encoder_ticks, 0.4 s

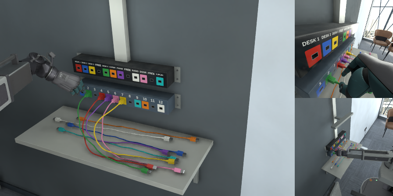R joints -22 86 145 -48 -73 125, 757 130 183, 52 3 -85, 11 -99 3, 0, tips 10 36 119, 15 67 123, 7 33 71, -7 28 65, -17 31 57. Torso joints 688. Base. Camera -254 -810 820, 76 45 -46, 49 -87 -5
1801,3025,145,1506,1213,3467,0,10,36,119,15,67,123,7,33,71,-7,28,65,-17,31,57,688,0,0,2048

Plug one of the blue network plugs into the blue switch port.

1816,3018,100,1544,1349,3297,8,14,28,122,15,68,123,7,34,81,-8,30,74,-17,31,66,688,0,0,2048
